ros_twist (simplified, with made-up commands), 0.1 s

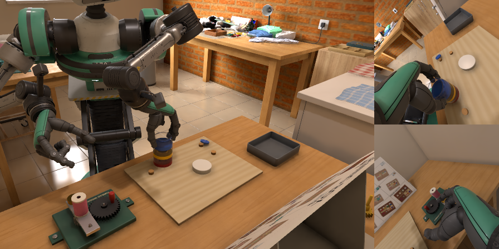R 608 -77 112, 43 80 -42, 83 -53 -16, 47, tips 15 5 124, 15 89 125, 6 44 74, -10 40 66, -22 39 60. L 561 130 84, -2 0 -100, 49 -87 -1, 46, tips 15 -18 124, 24 -79 126, 6 -79 125, -10 -40 63, -21 -39 57. Base. Camera 1195 -14 478, -84 28 -47, 30 95 4

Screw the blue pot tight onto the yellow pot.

right_twist: {linear: {x: 0.000, y: 0.000, z: 0.000}, angular: {x: 0.00, y: 0.00, z: 0.00}}
right_gripper: {position: 0.047}
right_thumb: {thumb_x: 0.000, thumb_y: 0.000, thumb_z: 0.000}
right_index: {index_x: 0.000, index_y: 0.000, index_z: 0.000}
right_middle: {middle_x: 0.000, middle_y: 0.000, middle_z: 0.000}
right_ring: {ring_x: 0.000, ring_y: 0.000, ring_z: 0.000}
right_little: {little_x: 0.000, little_y: 0.000, little_z: 0.000}
left_twist: {linear: {x: 0.002, y: -0.001, z: -0.012}, angular: {x: 0.00, y: 0.00, z: 0.00}}
left_gripper: {position: 0.031}
left_thumb: {thumb_x: 0.000, thumb_y: -0.011, thumb_z: -0.007}
left_index: {index_x: 0.000, index_y: 0.020, index_z: -0.005}
left_middle: {middle_x: 0.003, middle_y: 0.019, middle_z: -0.005}
left_ring: {ring_x: 0.000, ring_y: 0.000, ring_z: -0.009}
left_little: {little_x: 0.000, little_y: 0.000, little_z: 0.000}
cmd_vel: {linear: {x: 0.000, y: 0.000}, angular: {z: 0.00}}
